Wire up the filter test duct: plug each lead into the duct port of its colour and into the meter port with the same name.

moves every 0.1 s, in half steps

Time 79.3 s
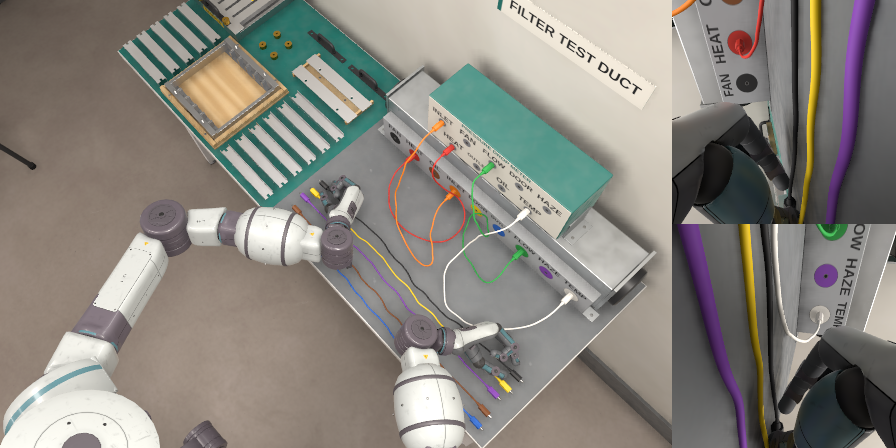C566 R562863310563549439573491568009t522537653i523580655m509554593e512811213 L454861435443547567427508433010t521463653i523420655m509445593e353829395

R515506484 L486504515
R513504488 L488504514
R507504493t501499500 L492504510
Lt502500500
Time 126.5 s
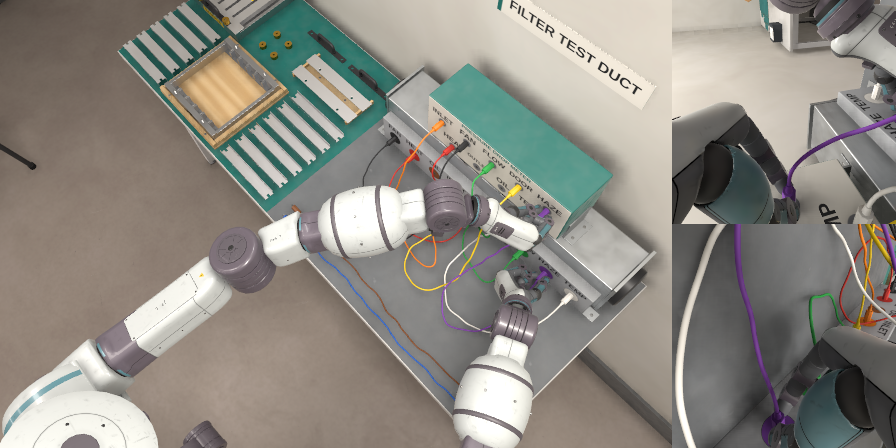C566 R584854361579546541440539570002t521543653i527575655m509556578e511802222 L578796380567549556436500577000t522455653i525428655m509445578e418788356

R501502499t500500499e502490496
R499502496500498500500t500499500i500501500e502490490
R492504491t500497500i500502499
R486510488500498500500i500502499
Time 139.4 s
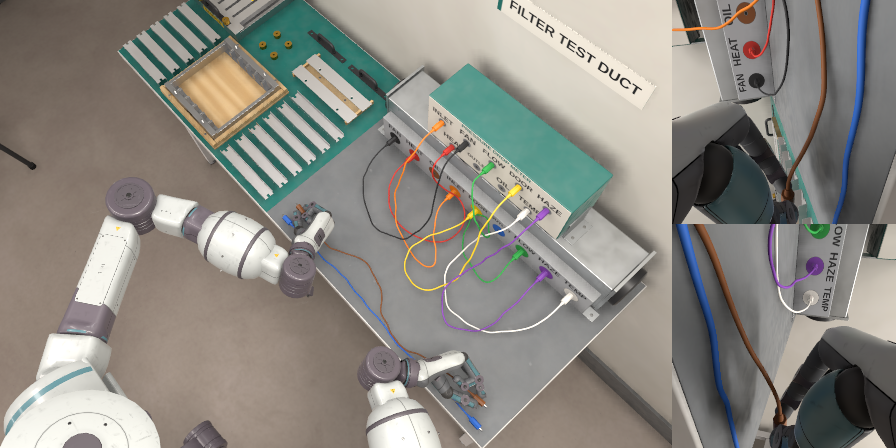C566 R540854293565548441570492571000t520542653i524571655m509555579e512812196 L438852414450545574418504443001t520457652i524427654m509444578e339809402

R477444558494474500500 L544458471501530513500e511470501
R478446568493470501500 L545470475501534516500t502492498i501507498e504474502
R478452571493468501500t503511497i502489496 L542478481501534516500t502490497i502509497m500500501e503478500
R482458570493466501500t503513496i502486495 L541484482501534516500t502488497i502511497e499478501
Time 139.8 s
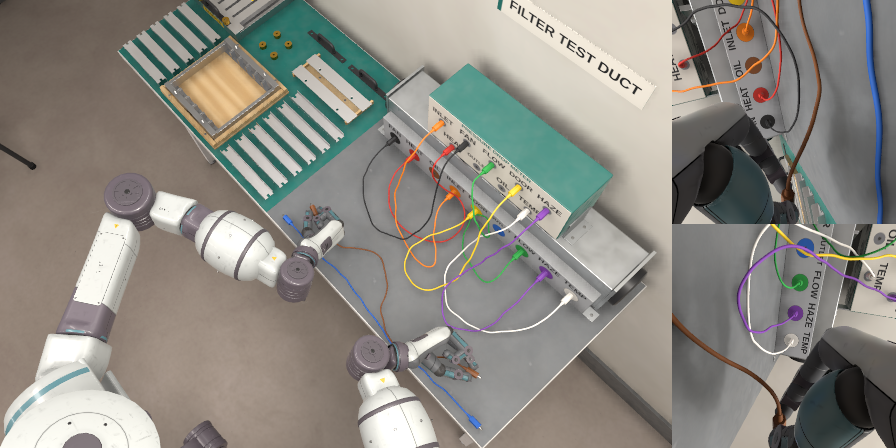C566 R536843308576545454553497585001t521542653i524571655m509556579e512806201 L448846410465540585407494464001t521457652i525427654m509444578e341803402

R485462570494464500500t503516495i503484494 L542484484501536516500t502486496i502513496e496476501
R487462569496464501500t503518495i503482494 L542484484501536516500t502484495i502516494e491478502
R485464567494466503500t503520494i503481493 L542486484501534516500t502483494i502518493e496480501
R487462569494466503500t504521493i504479492 L540486485499534514500e493480501
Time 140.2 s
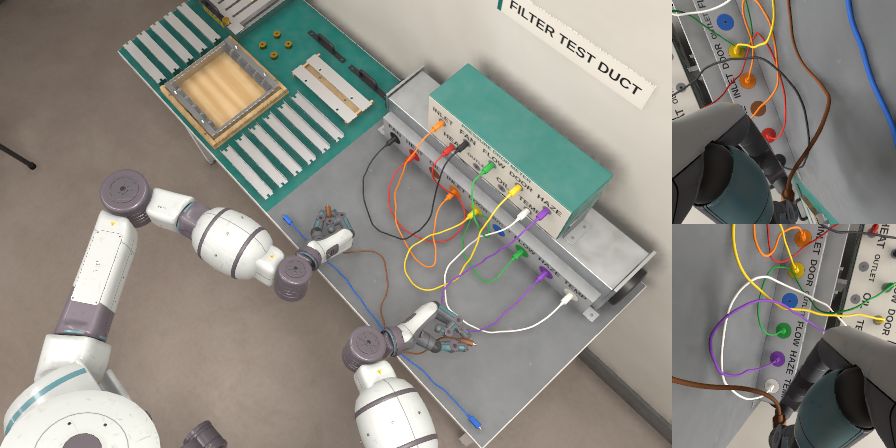C566 R533835323585544472530502595001t520543653i524571655m509556579e513801204 L457842406482536592402483488000t520456652i524427654m509444579e341798402

R487464569493464501500 L540484485499536514500i503517494e489478502
R487464569494464500500 L540484485499536514500e489478502
R487462569496464501500i502478491 L540484485501536516500e494478500
R489462569496464501500 L542484487501534516500e493476501
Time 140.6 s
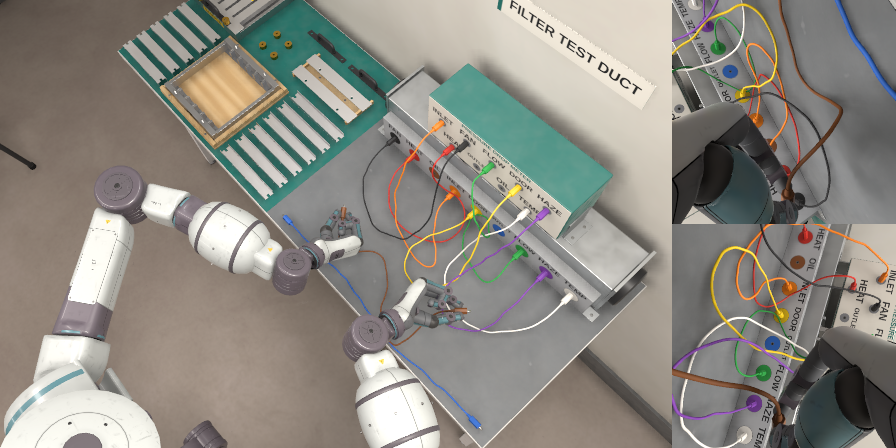C566 R530827338590543492506506600000t520543653i526571655m509556579e513796207 L467839403502534594405472512000t520456652i524427654m509444579e340794402

R488462567494464503500 L539486486501534516500e493478501
R488464567493464501500 L540484485499536514500e494476500
R489460569494464500500 L542482487499536514500e500470497
R489462569494466503500 L542484489501536516500e503474497
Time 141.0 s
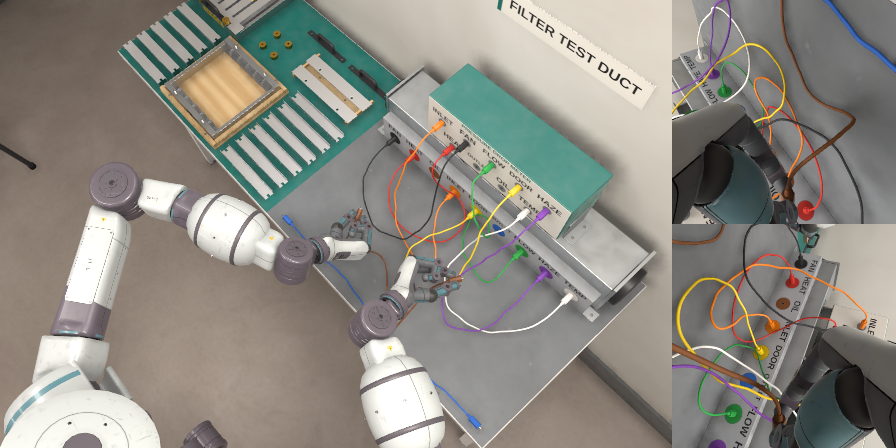C566 R528820354589543512481512597000t520543653i525571655m509556579e512791211 L476835400522534591414462535000t520456652i524427654m509444579e340788402

R491462567494466503500 L542486489501536516500e503474497
R491464570494464503500 L543488494501534516500
R494464570496464501500 L548488500501534516500
R499468571493464501500 L555500513499536517500
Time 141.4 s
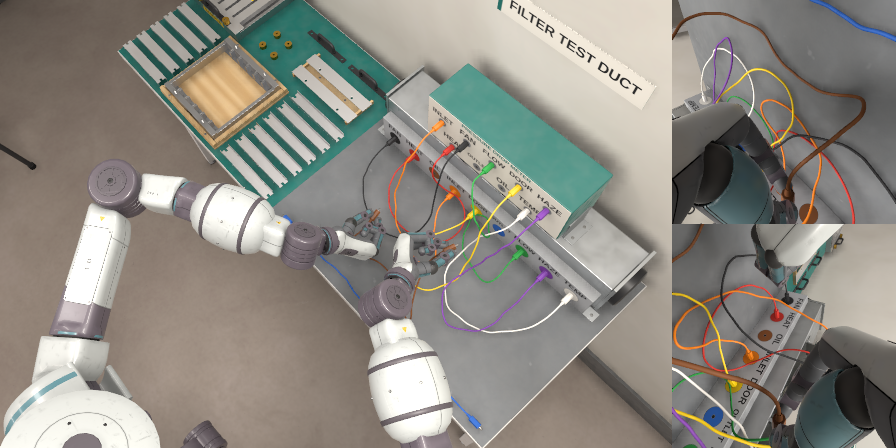C566 R525812369583545531458516589000t520543653i525571655m509556579e511785217 L487833399540537584431452554000t520456652i524427654m509444579e343783401

R509474573493464501500 L561510531499532514500
R527484575496466501500e489474545 L562528554500522508500e534496493
R547500573496472501500 L563540570500514506500e546506491
R567514566497480500500 L564548577500508503500e550516490
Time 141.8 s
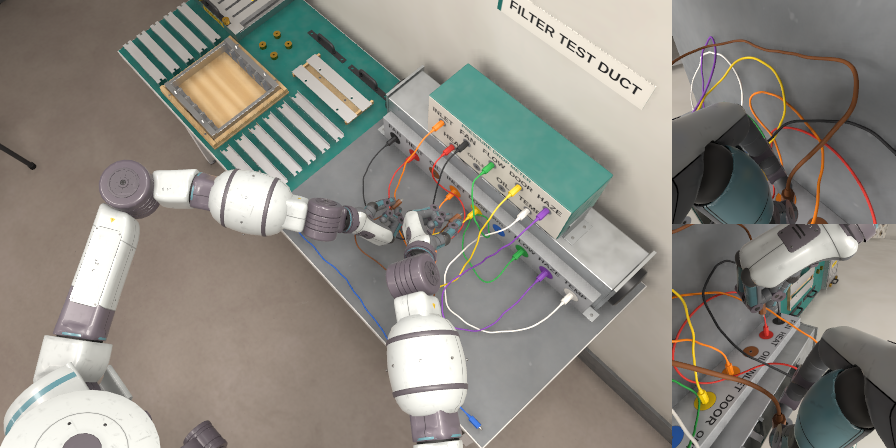C566 R531810385575547547439520577000t520543653i525571655m509556579e509780227 L500839410549540577443448563000t520456652i524427654m509444579e351781399

R576526558499488501500t506521493 L563546575500506503500
R577528552 L560546573
R570526548500498500500t503521493i503477491 L556542568
R559520541 L548538559
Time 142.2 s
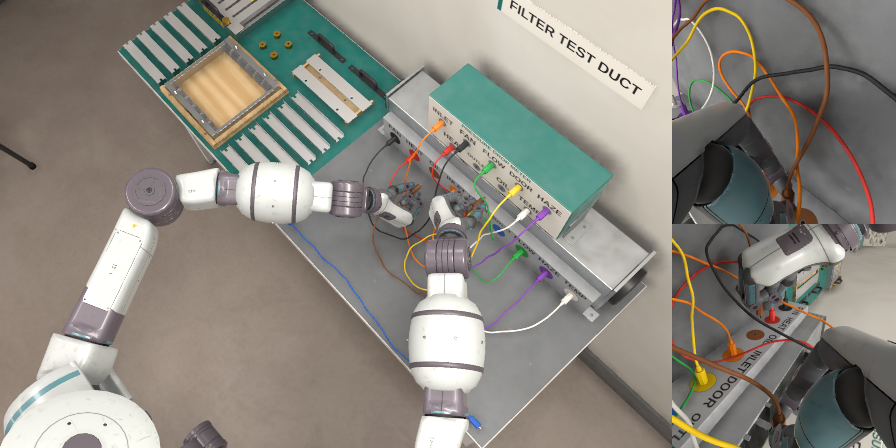C566 R546815396572548549436520574000t520543653i525571655m509556579e507785239 L513848425550541576444448565000t520456652i524427654m509444579e363787396

R548512529 L539530549e543522485
R535500512t504520494i503479492 L528524534
R523492498t503518495i502481493 L519514524
R510492496t503512497i501487496m500500499 Lt503484495
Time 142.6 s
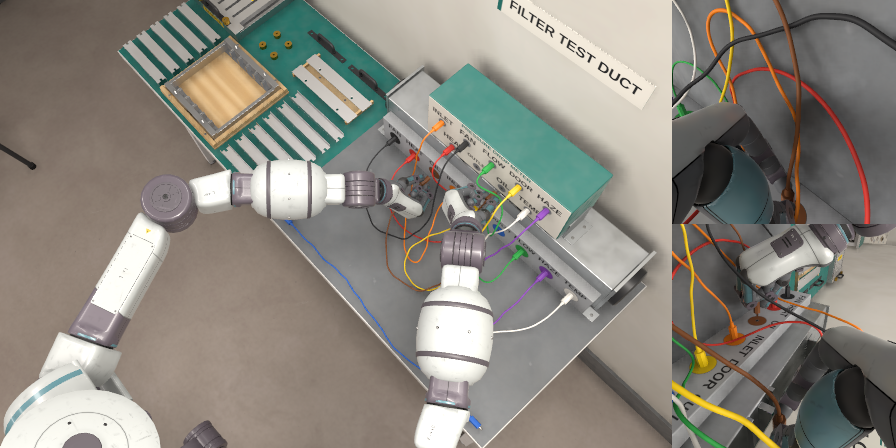C566 R552814399573548550436520574000t519543653i525571655m509556579e505788245 L518852431550541576444448565000t520456652i524427654m509444579e370791393

Rt503510497i501488496 Lt502490498i501511497m500500499
Rt503511497 L500502500t502494499i501507498
Lt502493498
Lt502492498i501508498
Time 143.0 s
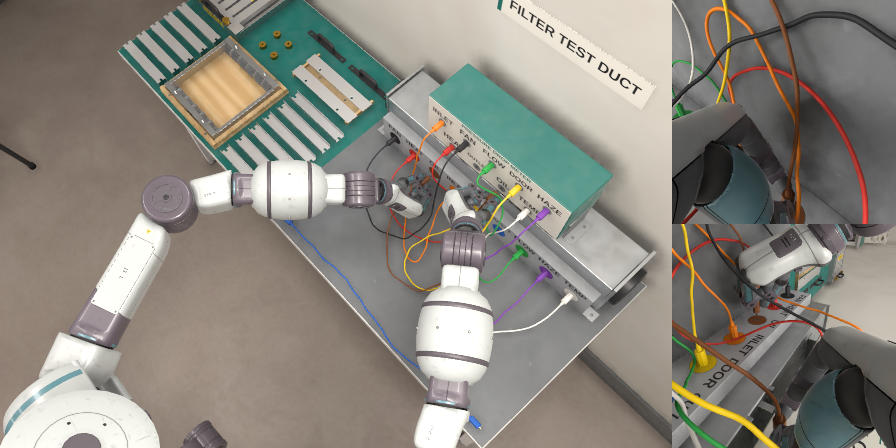C566 R553814399573548549436520574001t519542653i524571655m509556578e505788245 L518852432550541576444448564001t521457653i524427654m509444578e371792393

hold
R501500499
R501502499
hold
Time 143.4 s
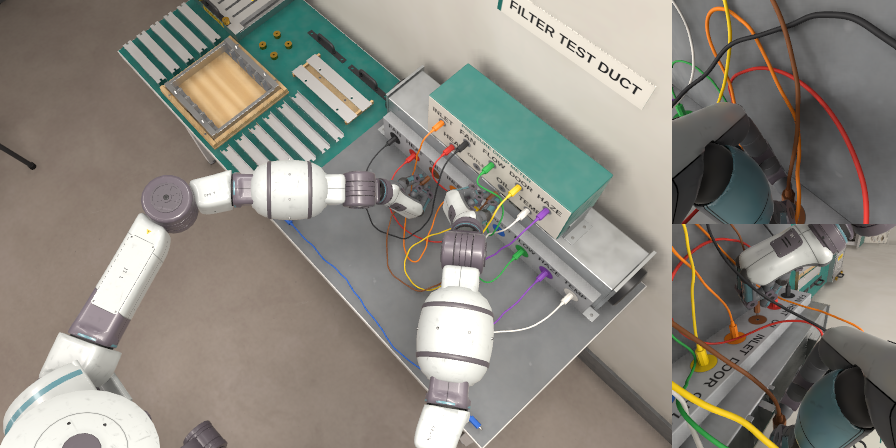C566 R553814398573548549436520575001t519542653i524571655m509556578e505788245 L518852432550540576444448564001t521457653i524427655m509444578e371791393

hold
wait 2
R503498503499504501500 L504498504
R503496506500508503500e495484510 L508498506
R505498509500506503500 L510498508
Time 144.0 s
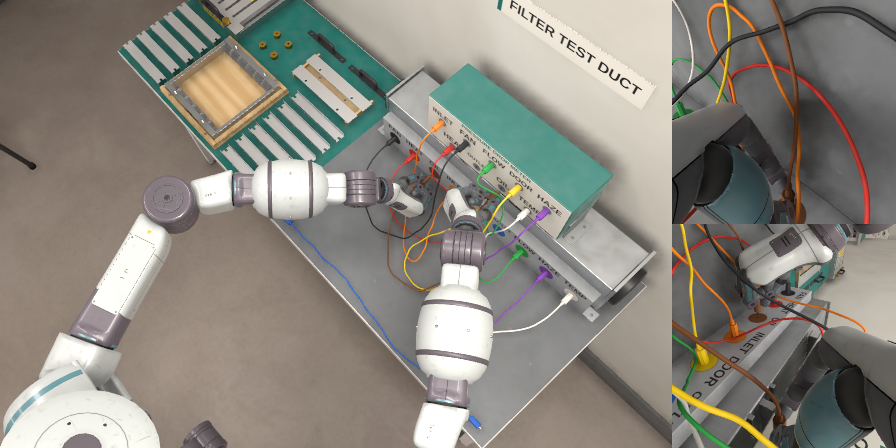C566 R553814399574548547438520576001t519542653i524571655m509556578e505786246 L519852432550541577444448564001t521457653i524427655m509444578e371792393

R507500507 L510500508
R511500509 L511500509
R512502508 L511504509
R508502506 L507502507
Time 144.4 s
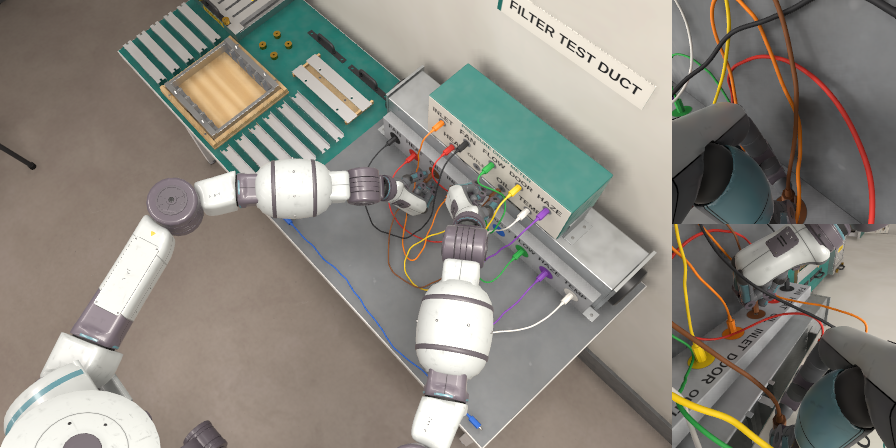C566 R555814400574549547439519577001t520542653i524571655m509556578e504787248 L521852434550541576444448564001t521457653i524427655m509444578e374793392

Rt503514496i502486495m500500501 Lt501490497i502510497m500500501
Rt503516496i503484495 Lt501488497i502512496
Rt503518495i503482494 Lt501486496i502514495
Rt504520494i504480493 Lt502484495i503516494
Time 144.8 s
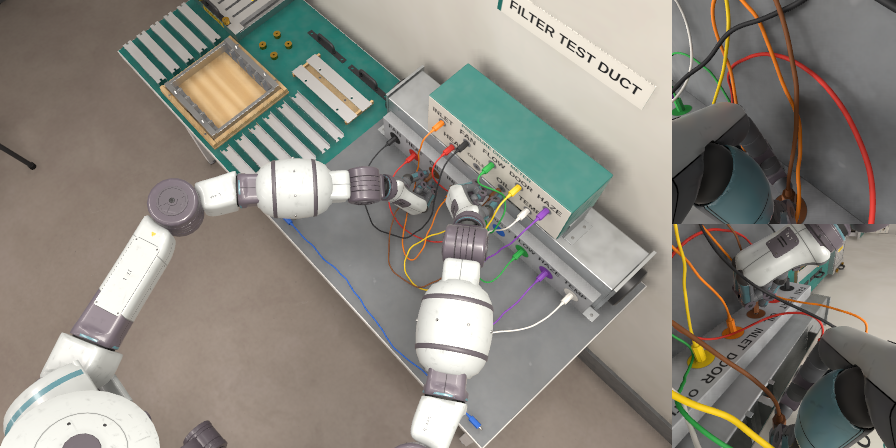C566 R555814400574549547439519577000t520543653i525571656m509556579e504787249 L521852434550541576444448564000t521456653i524427655m509444579e374793392

Rt504522492i504477491 Lt502482494i503518494
Rt504523492i503476490 Lt502480493i503520493
hold
Ri504476491
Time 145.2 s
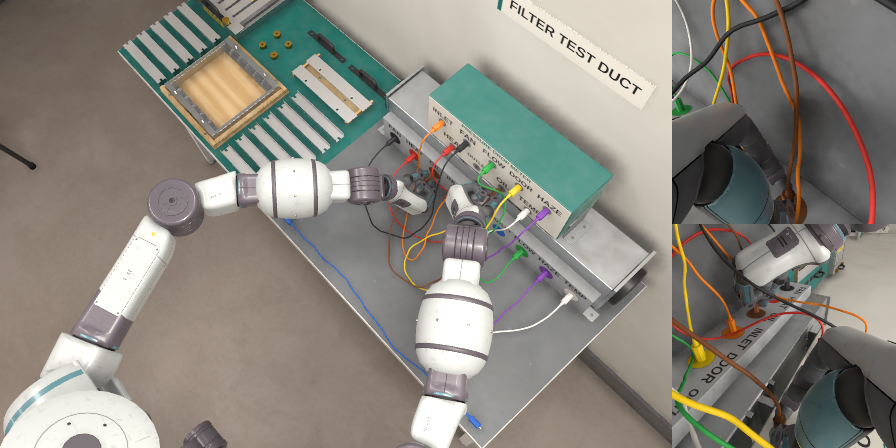C566 R555814401574549547439519577000t519543653i524571655m509556579e504787249 L521852434550541576444448564000t521456653i524428655m509444579e374793392

Lt503480493
hold
R506504503t506531488i504467485 L504502504t504471489i505528488
R507504505500496500500t506534486i504465483 L505504506t504469487i506531486
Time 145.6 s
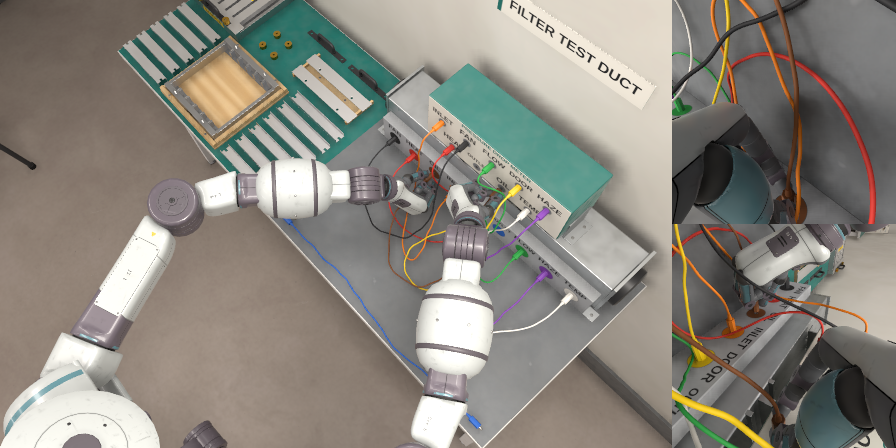C566 R555814400574549546439519577000t519543653i527570656m509556579e504787249 L521852434550541576444448564000t521456653i525428655m509444579e374793392

R510506505 L505506509t504468487
R512506508499496501500i506465483 L507508510i505532485
R514508509t507535486 L508508509
R514508509 L509508510t505468486
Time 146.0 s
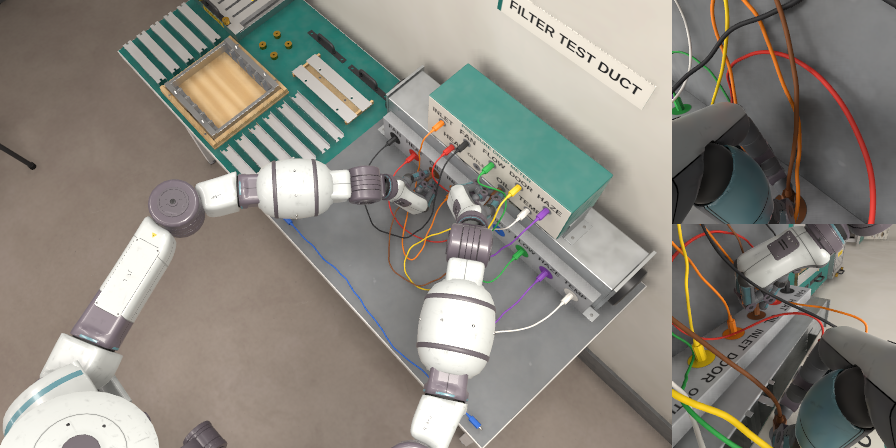C566 R555814401572550548437519575000t518543653i524570656m509556579e503788250 L522852434550541576444448564000t520455653i524428655m509444579e375794392

R515510511 L509508513
R516510512 L509508513
R518510511 L509510513
R519512512
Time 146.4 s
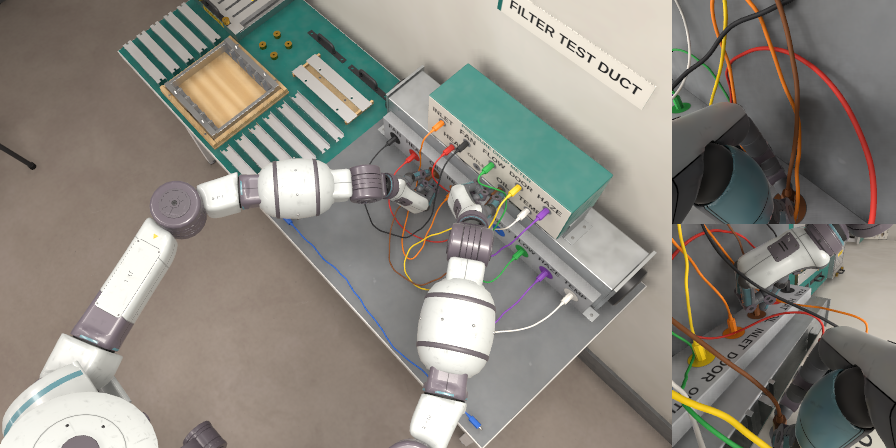C566 R556814401572550548437520575000t518543653i524570656m509556579e503788251 L522852435550540576444448564000t520455652i524428655m509444579e376795391

R519512512 L509510513
R518510511 L511508512
hold
R514508509
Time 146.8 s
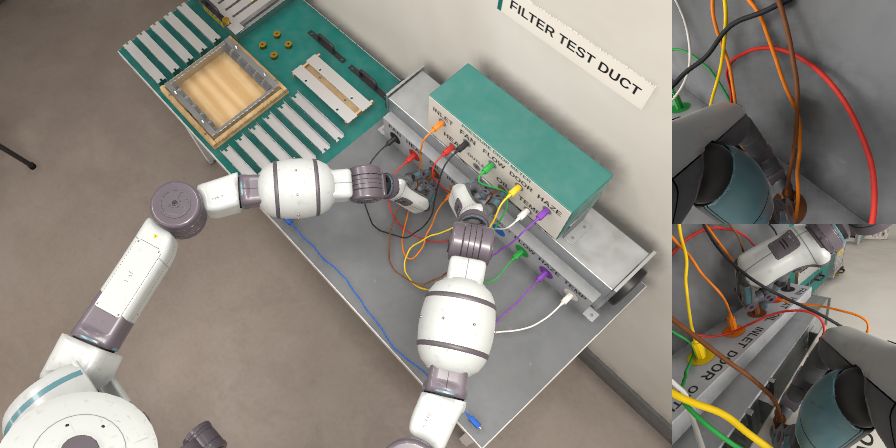C566 R556814402572550548437520575000t518544653i524570656m509556579e503789252 L522852435550541576444448564000t520455652i524428655m509444579e376795391

hold
hold
hold
R511508506t507531487i506468485m500499501 L507506510t504472488i505529487m500500501
R510506505t505517494i503484493m500499506 L505506509t503486495i503515494m500502504e499494499
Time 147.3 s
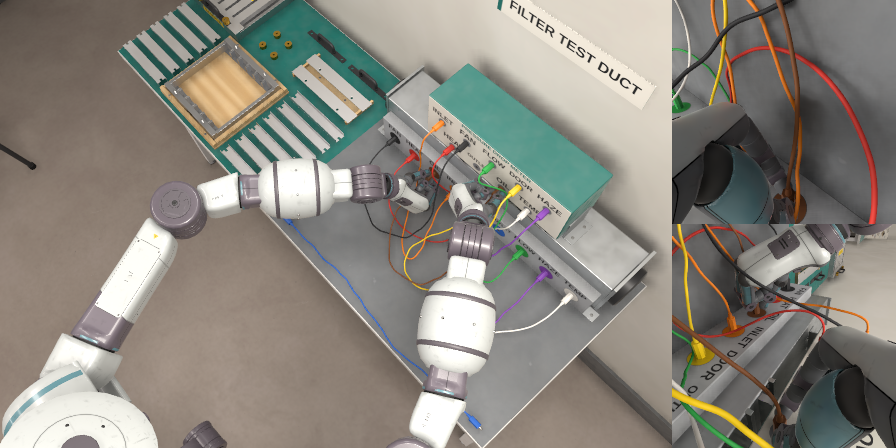C566 R556814402572550548437520575000t518544653i524570656m509556579e503789251 L522852435550541577444448564000t521455652i525428655m509444579e376794391

R507504502t504500499i500502498m500500507 L501504507t501502500i499499499m499500509
R504502502t503493500i498509499m500499510 L500504506t500508501i498493500m499501512
R500502500t504492501i498509500m500499509 L500502503t501509501i498493500
R496500496t503492501i498508500 L496498498t501508501i498494500m500501504
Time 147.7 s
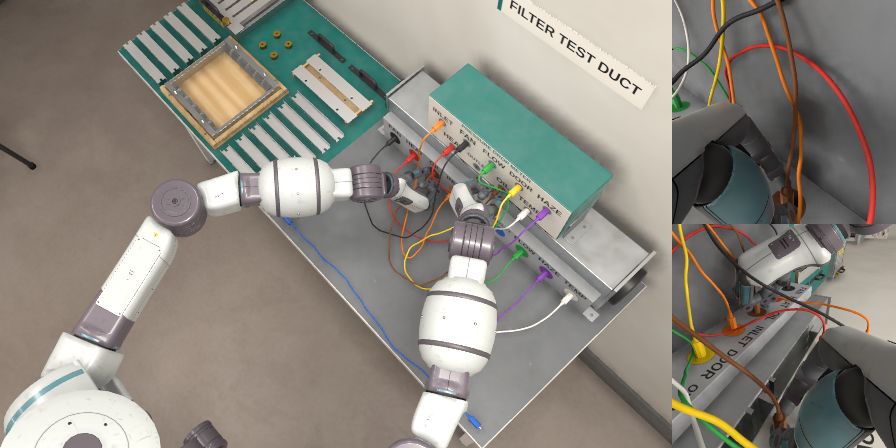C566 R557814402572550548437520575004t520541652i524576654m509554589e503788251 L523852436550540577444447564005t521459653i524423655m508446590e375793391

R489496488t503494501i500502500 L486492488t500503500i499498500m500500502
R481494482i500499500e509482471 L477484480499498499500i500501500
R470492473500502500500e513478464 L467476473t500499500
R459492467500504500500t500498500e515480451 L458468465
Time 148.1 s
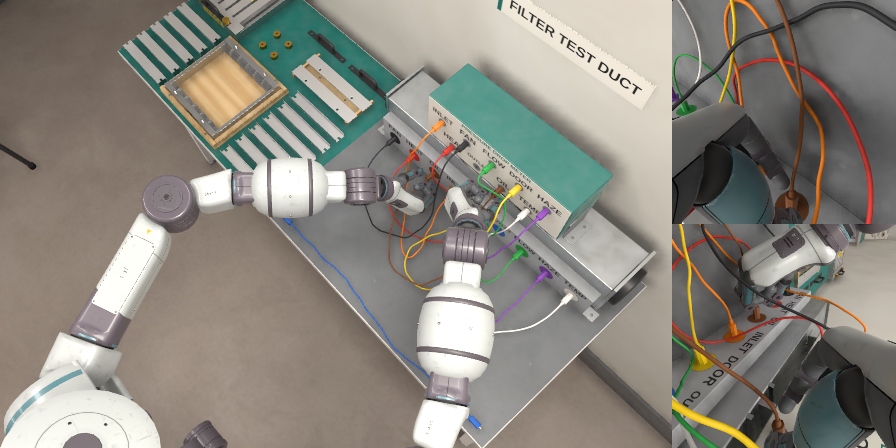C566 R553814398573549548437520575012t523534653i523580655m509554593e505785245 L518849432550540577443448564010t521464653i523420655m508446593e370790394

R449490455501504499500t499500500e519476443 L447460453500498500500
R442492447501506501500t499502500e516472431 L439454447500496497500
R437488439503508500500t499503500 L432448443500496497500
R434494430501512501500 L429448440499496499500
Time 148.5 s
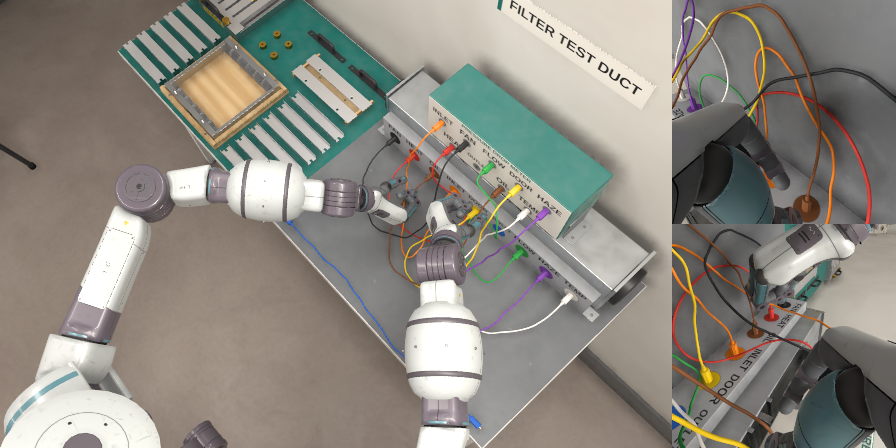C566 R543812389575549545440519578012t522535653i523580655m509554593e508780232 L508841423549539578441449563010t522464653i523421655m508446593e356783398

R440500425503516500500 L428450441499494499500e433466512
R450504421504520502500 L427454442499492499500
R463514417504524502500 L422458444499486496500
R473518414504530502500 L419466446498480491500
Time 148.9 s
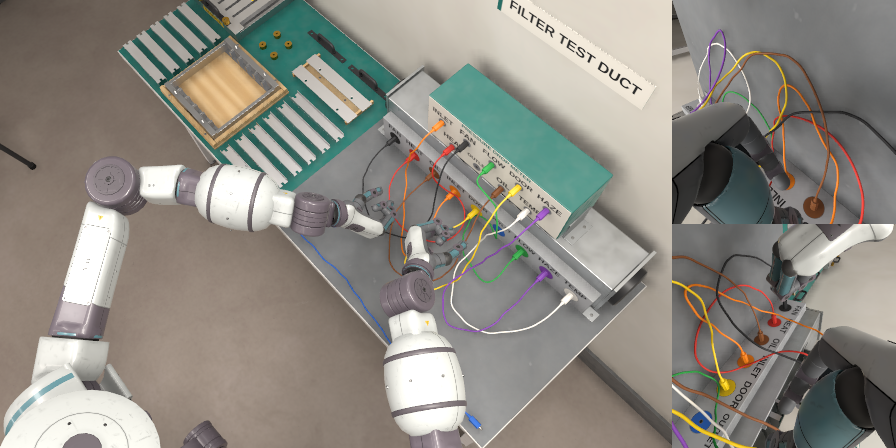C566 R531812370581547536452516587010t522537653i523580655m509554593e511781217 L490830409545539581436451559010t522463653i523421655m508446593e342778400

R484524417504532499500 L420478456498474489500
R493524420506534497500e505518458 L425494468498470486500e454512506
R500528422506536500500e503518468 L436506480497466484500
R501530424506536500500e503520470 L447516489497466484500
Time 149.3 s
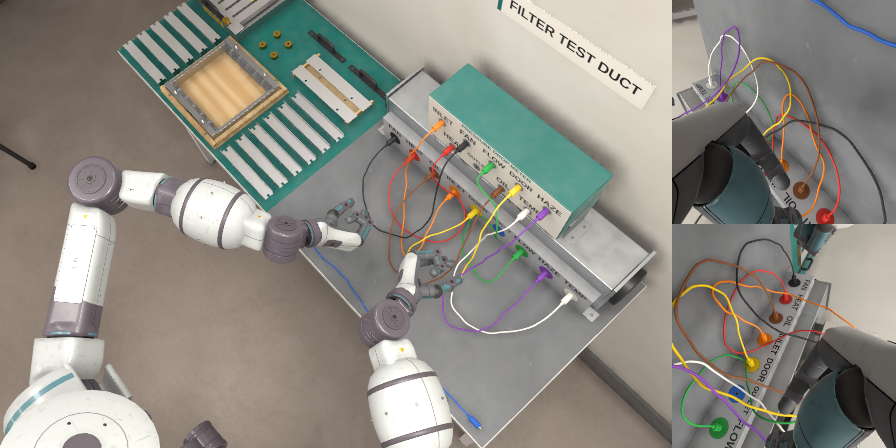C566 R528816355587545521471512595010t522537653i523580655m509554593e512786207 L475828403534536587423458548010t522463653i523421655m508446593e332781402

R501530424506534500500e501520475 L452520495497464484500
R503530422504534499500e501520475 L455524498499464484500
R501528421504536499500e501518477 L456520496499466484500
R501530421506536500500e501518477 L453522496498466483500
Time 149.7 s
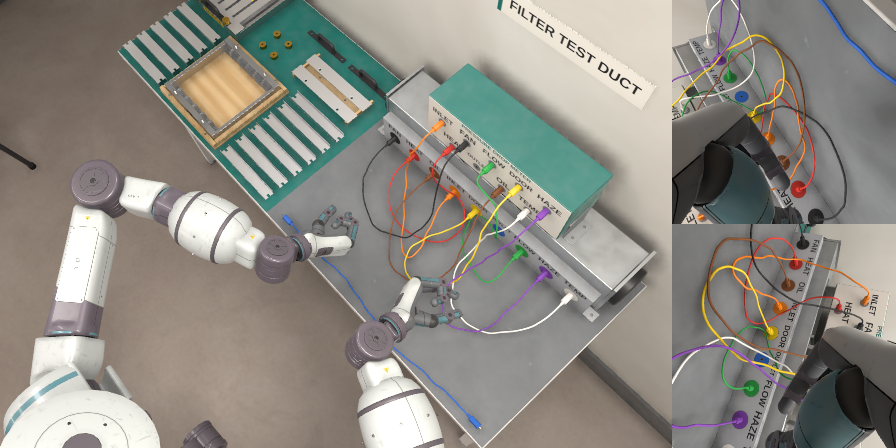C566 R529822338589545502494508600010t522537653i523580655m509554593e512790201 L464832402516536592409468528010t522463653i523421655m508446593e331787403

R501526424507536499500 L455518498498466483500
R503528422504536499500 L453522499499466484500
R503528422504536499500 L456522499499466484500
R503528422504536499500e499514487 L456522499498466486500
